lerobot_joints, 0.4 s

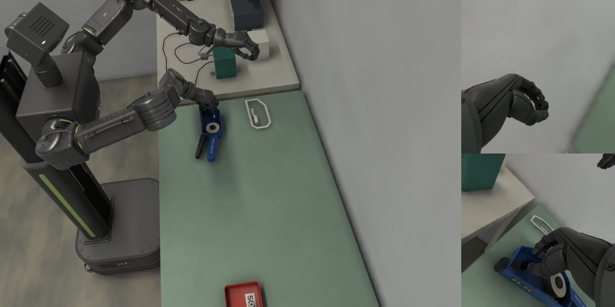R joints 107 -1 -117 98 -121 70 -71, 508 92 48, 9 -1 -100, 100 1 9, 17, tips 13 25 105, 20 54 106, 5 54 105, -8 34 56, -18 32 49. L joints 121 37 -122 96 27 -29 84, 686 114 251, 63 -10 -77, -69 38 -62, 17, tips 12 -24 104, 20 -54 105, 5 -53 105, -9 -36 47, -18 -35 43. Torso joints 607. Base. Camera 538 -912 1080, 2 60 -80, 99 -12 -6
{"right_j1.pos": 107.4, "right_j2.pos": -0.5, "right_j3.pos": -116.8, "right_j4.pos": 98.1, "right_j5.pos": -120.6, "right_j6.pos": 70.2, "right_j7.pos": -70.8, "right_grip.pos": 21, "right_thumb_x.pos": 12.8, "right_thumb_y.pos": 24.5, "right_thumb_z.pos": 104.5, "right_index_x.pos": 19.6, "right_index_y.pos": 54.1, "right_index_z.pos": 105.8, "right_middle_x.pos": 5.0, "right_middle_y.pos": 54.3, "right_middle_z.pos": 104.9, "right_ring_x.pos": -8.0, "right_ring_y.pos": 33.8, "right_ring_z.pos": 55.7, "right_little_x.pos": -18.0, "right_little_y.pos": 32.3, "right_little_z.pos": 49.5, "left_j1.pos": 121.1, "left_j2.pos": 37.1, "left_j3.pos": -122.5, "left_j4.pos": 95.8, "left_j5.pos": 27.3, "left_j6.pos": -29.5, "left_j7.pos": 83.6, "left_grip.pos": 21, "left_thumb_x.pos": 12.4, "left_thumb_y.pos": -23.6, "left_thumb_z.pos": 104.2, "left_index_x.pos": 20.2, "left_index_y.pos": -53.6, "left_index_z.pos": 104.9, "left_middle_x.pos": 5.3, "left_middle_y.pos": -53.0, "left_middle_z.pos": 105.2, "left_ring_x.pos": -8.9, "left_ring_y.pos": -36.0, "left_ring_z.pos": 47.2, "left_little_x.pos": -18.3, "left_little_y.pos": -34.7, "left_little_z.pos": 42.8, "t1.pos": 607.3, "forward.pos": 0.0, "left.pos": 0.0, "turn_left.pos": 0.0}

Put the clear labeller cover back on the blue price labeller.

{"right_j1.pos": 105.7, "right_j2.pos": 6.9, "right_j3.pos": -115.1, "right_j4.pos": 87.9, "right_j5.pos": -117.5, "right_j6.pos": 58.5, "right_j7.pos": -83.6, "right_grip.pos": 22, "right_thumb_x.pos": 13.0, "right_thumb_y.pos": 24.6, "right_thumb_z.pos": 104.5, "right_index_x.pos": 19.6, "right_index_y.pos": 54.1, "right_index_z.pos": 105.8, "right_middle_x.pos": 5.0, "right_middle_y.pos": 54.4, "right_middle_z.pos": 104.9, "right_ring_x.pos": -8.1, "right_ring_y.pos": 33.8, "right_ring_z.pos": 55.8, "right_little_x.pos": -17.7, "right_little_y.pos": 32.3, "right_little_z.pos": 48.8, "left_j1.pos": 121.1, "left_j2.pos": 37.1, "left_j3.pos": -122.5, "left_j4.pos": 95.8, "left_j5.pos": 27.4, "left_j6.pos": -29.4, "left_j7.pos": 83.6, "left_grip.pos": 3, "left_thumb_x.pos": 13.1, "left_thumb_y.pos": -37.6, "left_thumb_z.pos": 100.3, "left_index_x.pos": 18.9, "left_index_y.pos": -46.7, "left_index_z.pos": 102.9, "left_middle_x.pos": 5.1, "left_middle_y.pos": -46.4, "left_middle_z.pos": 102.4, "left_ring_x.pos": -9.1, "left_ring_y.pos": -36.2, "left_ring_z.pos": 47.1, "left_little_x.pos": -18.0, "left_little_y.pos": -34.7, "left_little_z.pos": 42.8, "t1.pos": 607.3, "forward.pos": -0.1, "left.pos": 0.0, "turn_left.pos": 0.0}
